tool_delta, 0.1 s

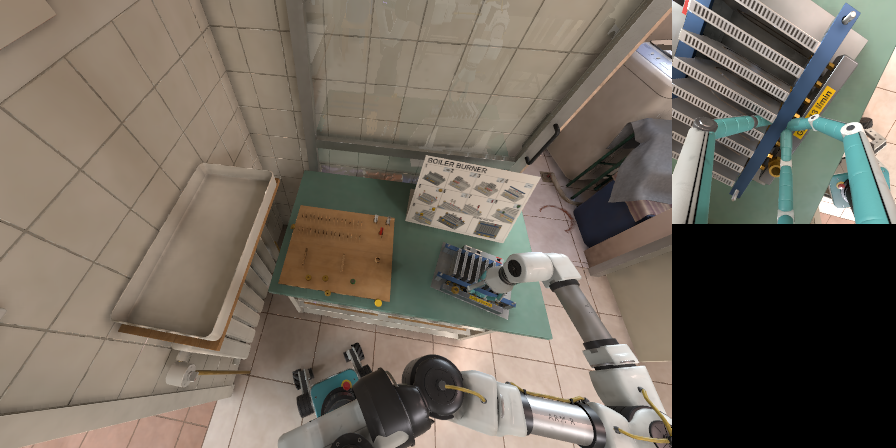R 513 938 260, 1 100 6, -41 6 -91, 12, tips 0 -19 199, 5 7 197, -6 7 197. Base. Camera 990, -1 86 50, 100 1 0

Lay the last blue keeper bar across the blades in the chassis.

R500500500500500500505t500498500i503502500m497502500 B500500500
